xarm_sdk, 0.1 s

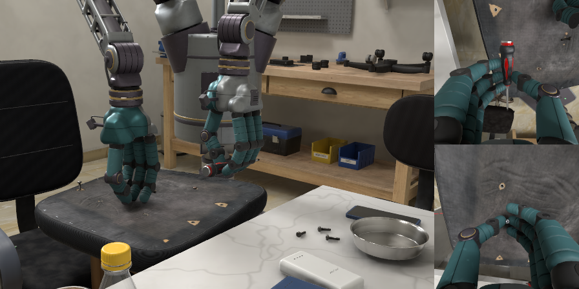R 763 -294 -1, 0 1 -100, -88 48 0, 4, tips 0 -16 231, 37 11 234, 0 16 234, -37 12 234. L 740 -33 72, 5 -4 -100, -71 -71 0, 17, tips 0 25 231, 37 -25 234, 0 -20 234, -37 -14 235. Camera 2074 -178 461, -97 8 -25, 8 100 1
right.set_servo_cartesian([762.9, -294.2, -0.5, -180.0, 0.5, -118.8])
right.set_gripper_position(18)
right.move_thumb(0.0, -16.2, 231.5)
right.move_index(36.8, 11.1, 233.7)
right.move_middle(0.0, 16.2, 234.4)
right.move_ring(-36.8, 11.7, 233.7)
left.set_servo_cartesian([739.9, -32.9, 72.0, -179.7, -3.8, -44.9])
left.set_gripper_position(72)
left.move_thumb(0.0, 25.3, 231.3)
left.move_index(36.8, -25.2, 234.4)
left.move_middle(0.0, -20.0, 234.0)
left.move_ring(-36.8, -14.0, 234.6)

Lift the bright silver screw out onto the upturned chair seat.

right.set_servo_cartesian([759.7, -300.2, -3.8, -180.1, 0.4, -118.8])
right.set_gripper_position(0)
right.move_thumb(0.0, -13.4, 230.6)
right.move_index(36.9, 11.4, 234.2)
right.move_middle(0.0, 13.6, 233.4)
right.move_ring(-36.9, 12.0, 234.2)
left.set_servo_cartesian([739.9, -32.8, 72.5, -179.7, -3.9, -44.9])
left.set_gripper_position(11)
left.move_thumb(0.0, 11.1, 225.9)
left.move_index(36.9, -18.6, 232.3)
left.move_middle(0.0, -11.2, 231.0)
left.move_ring(-36.9, -7.4, 232.0)
